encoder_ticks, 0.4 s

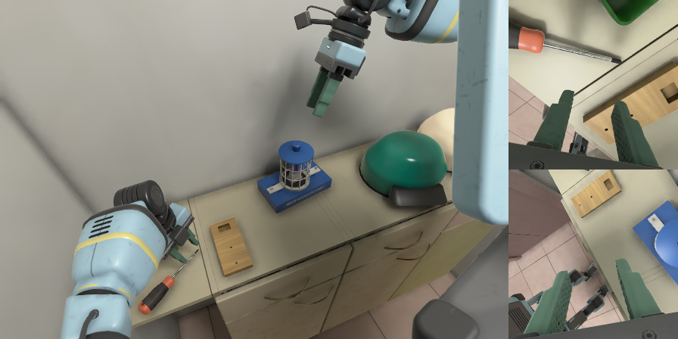R joints 139 21 -91 72 -50 86 0, 508 -36 388, 0 44 -90, 83 -50 -25, 46. L joints 117 42 -109 72 113 -80 51, 565 297 85, -10 -19 -98, 44 -89 13, 39. Torso joints 469. Base. Camera 176 323 690, 61 -37 -71, -57 -82 -6
3628,2292,1008,2869,1476,3029,2047,46,3379,2529,810,2872,3332,1142,2633,39,469,0,0,2048

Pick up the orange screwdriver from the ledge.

3628,2292,1008,2869,1476,3028,2047,46,3398,2511,757,2801,3344,1083,3091,39,469,0,0,2048
